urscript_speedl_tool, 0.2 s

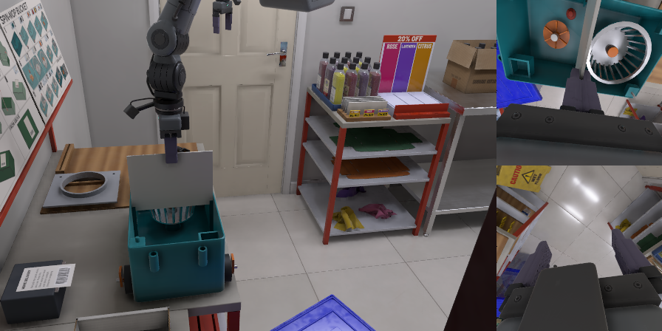R -104 407 2065, 0 100 0, 48 0 88, 94. L -172 502 951, 0 100 0, -21 0 98, 3. Base. Camera 795, 2 48 88, 100 -4 0

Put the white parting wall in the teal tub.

speedl(in_tool([0.000, 0.000, 0.000, 0.00, 0.00, 0.00]), a=5) # right
rq_move(0) # right
speedl(in_tool([-0.001, 0.001, 0.118, 0.00, 0.00, 0.00]), a=5) # left
rq_move(255) # left
set_base([0.000, 0.000, 0.00])
